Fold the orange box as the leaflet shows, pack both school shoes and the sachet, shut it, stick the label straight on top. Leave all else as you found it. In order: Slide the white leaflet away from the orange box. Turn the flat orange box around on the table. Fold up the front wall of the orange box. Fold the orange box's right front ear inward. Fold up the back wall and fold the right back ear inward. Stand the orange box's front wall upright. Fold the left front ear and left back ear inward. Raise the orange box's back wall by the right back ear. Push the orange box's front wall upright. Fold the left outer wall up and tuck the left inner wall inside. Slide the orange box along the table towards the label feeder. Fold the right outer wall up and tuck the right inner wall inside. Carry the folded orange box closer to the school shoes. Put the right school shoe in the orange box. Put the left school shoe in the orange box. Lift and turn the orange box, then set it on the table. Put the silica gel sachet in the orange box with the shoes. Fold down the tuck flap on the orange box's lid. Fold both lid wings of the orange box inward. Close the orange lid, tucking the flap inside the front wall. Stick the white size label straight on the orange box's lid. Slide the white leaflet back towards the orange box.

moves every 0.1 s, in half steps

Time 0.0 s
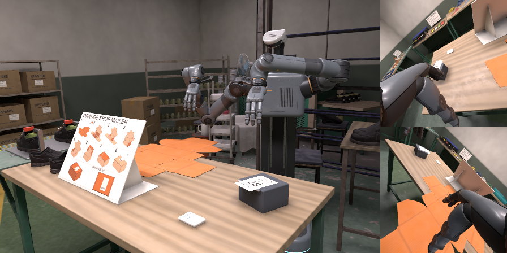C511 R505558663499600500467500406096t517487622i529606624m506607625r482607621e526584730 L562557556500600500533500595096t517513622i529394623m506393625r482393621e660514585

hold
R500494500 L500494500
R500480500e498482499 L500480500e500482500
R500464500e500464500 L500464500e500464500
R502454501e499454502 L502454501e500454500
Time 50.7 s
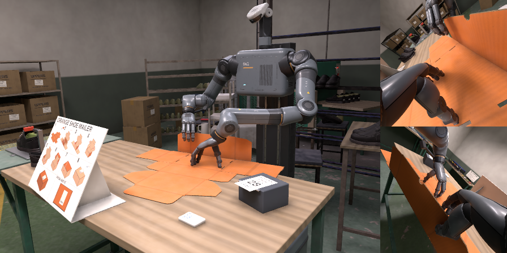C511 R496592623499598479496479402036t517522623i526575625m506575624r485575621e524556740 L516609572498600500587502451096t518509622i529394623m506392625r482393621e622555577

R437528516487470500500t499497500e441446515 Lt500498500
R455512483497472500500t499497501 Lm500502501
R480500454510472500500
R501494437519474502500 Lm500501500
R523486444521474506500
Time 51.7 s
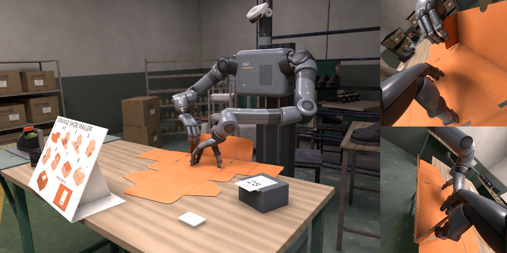C511 R499592613502600495540495409042t515517624i526575625m506575624r485575621e500548724 L516609572498600500587501451096t518508622i529394623m506393624r482393621e622555577

R559510513508488503500t502505499
R553516513506492502500
R534514509504496501500
R512506504t502501500
R500502500
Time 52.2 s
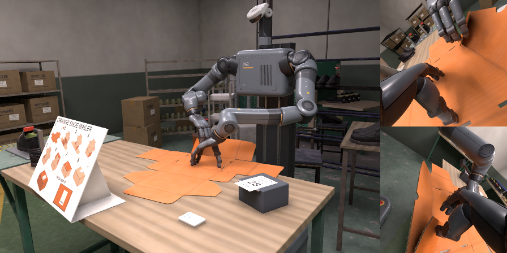C511 R512594616499600500548500412038t517521623i526575625m506575624r485575621e502549724 L516609572498600500587501451096t518508622i529394623m506393624r482393621e622555577

Rt501500501
Lm500501501
Rt501499501
R497504498
R495506496t500498500
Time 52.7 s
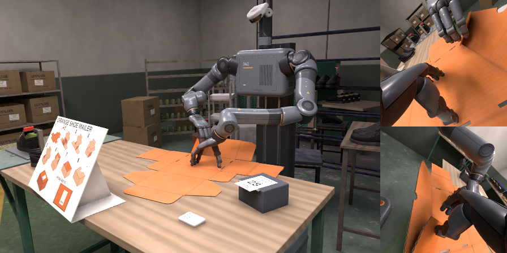C511 R512594616499600500548500412039t518520624i526575625m506575624r485575621e502549724 L516609572498600500587501451096t518508622i529394623m506393624r482393621e622555577

hold
Rt500498500
hold
Rt500499500
Lm500502501
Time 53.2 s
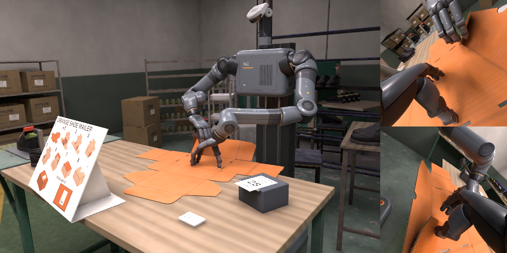C511 R512595616499600500548500412040t517519624i526575625m506575624r485575621e502549724 L516609572498600500587502451096t518508622i529394623m506393624r482393621e622555577

Rt500499500
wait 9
Lt499499501
hold
hold
hold
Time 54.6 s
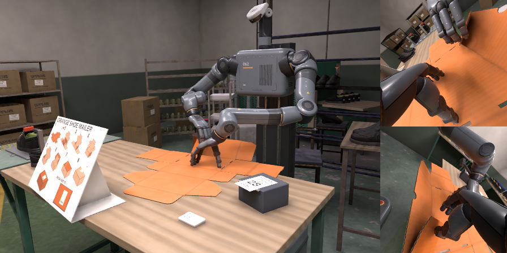C511 R512595616499600500548500412041t517518624i526575625m506575624r485575621e502549724 L516609572498600500587502451096t517508623i529394623m506393625r482393621e622555577

Rt500501500
Lt500500499
hold
hold
Lt500499500
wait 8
R492464494t500499500i500501500m500501500r500501500
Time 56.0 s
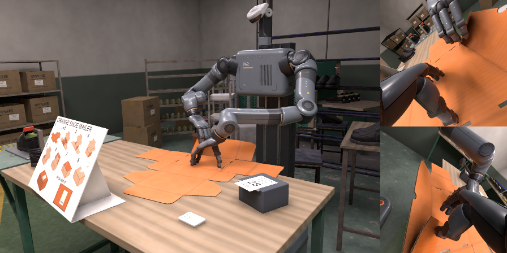C511 R512595616499600500548500412040t517518624i526575625m506575624r485575621e502549724 L516609572498600500587502451096t517509622i529394623m506393625r482393621e622555577

R485430491498502499500t501493500i501507500m500507500r499507500
R471424495494510498500t501485500i501512500m500512500r499512500
R452434506488520496500t501483500i501514500m500514500r499514500
R417442522482530494500t500490500e515482549 Lm500501501
R386448536479536491500e526486561 L504510501
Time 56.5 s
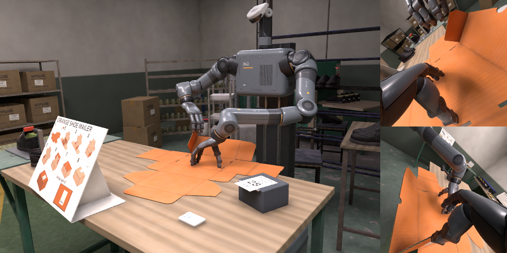C511 R504578616501600493538493408069t517503624i527588625m506589625r484589621e500543729 L516609572498600500587502451096t517508622i529394623m506393625r482393621e622555577

R372460540478538493500t499500500e531492557 L503490502500494497500t500499501
R379472535476538494500e532504540 L505470506501486498500m500502501
R399488513471526495500 L512466520501468506500t500503500m500501500
R419506483464510500500 L522478540501450511500t500504500m500499499
R423522443460500502500 L529488561503442512500t500504499e569562574
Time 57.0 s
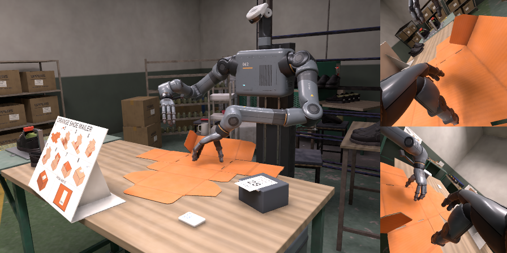C511 R473569621503595468510468406072t517502624i528591625m506591624r483591621e508547737 L518605575496600500594504467096t517509623i529394623m506394625r482393621e631560581

R419532409459496504500 L530490569502440514500
R416542387456494504500 L526494564502438514500
R422550379456492504500 L522498550502442514500t500501500
R438552391459492504500 L515508529501460508500
R456552410461494505500 L506520512499480504500
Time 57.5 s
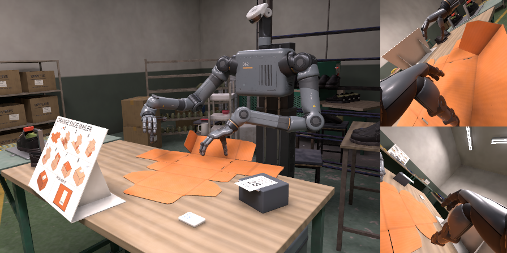C511 R449579591503572431516432429072t516502624i528591625m506591624r483591621e504559703 L524603591484599496596517521096t517513622i529394623m506393625r482393621e643574607

R478554437471496505500 L502526501500494503500
R497558462482498504500 L502524501500498503500
R512562479492500501500 L502516501499500504500
R521564486497500500500 L503512502499500504500
R517546491 L503512502499500504500
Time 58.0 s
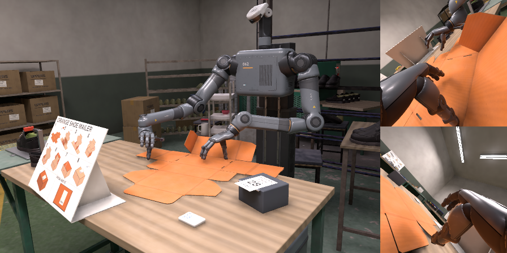C511 R448595581504560420518421441072t516502624i528591625m506591624r483591621e506558683 L525608591481598495595520524096t516513622i529394623m506393625r482393621e645575611

L502512501499500504500
L503510500498500503500
Rt501501500 L503508500
R500502500
hold
hold
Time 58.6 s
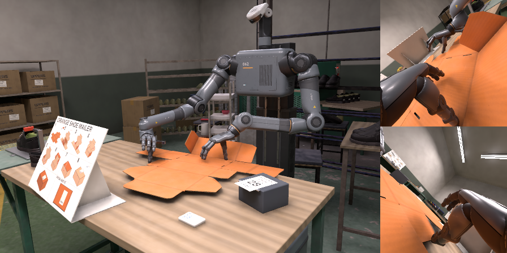C511 R449597580503560420519421441072t516503624i528591625m506591624r483591621e506558682 L525608592479598494595522524096t516513622i529394623m506393625r482393621e645575611

R497500500 Lt501500500
R492500504
R491500505
R491502505 Lt502500500
L502506501500500503500
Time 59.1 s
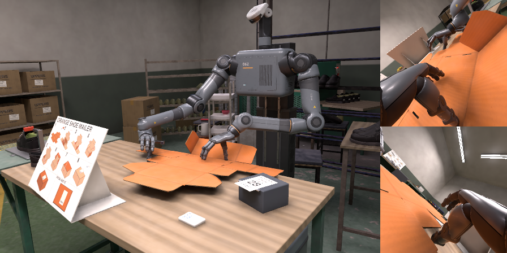C511 R447598582503561420519421441071t517503624i528591625m506591624r483591621e505557681 L525609591479598494595522524096t517513622i529394623m506393625r482393621e646575611

R497498500
Lt501499501
hold
hold
hold
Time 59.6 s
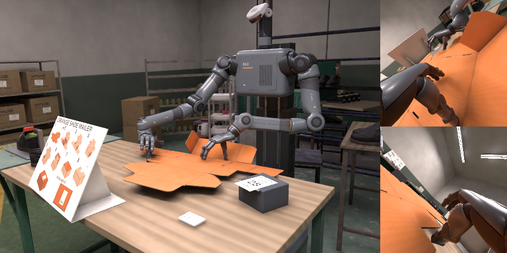C511 R447597582503560420519421441071t517503624i528591625m506591624r483591621e505557681 L525609592478597494594522524096t517513622i529394623m506393625r482393621e646575612

hold
hold
Lt502500500
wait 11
Lt501502499
Lt501503499
Lt501504498
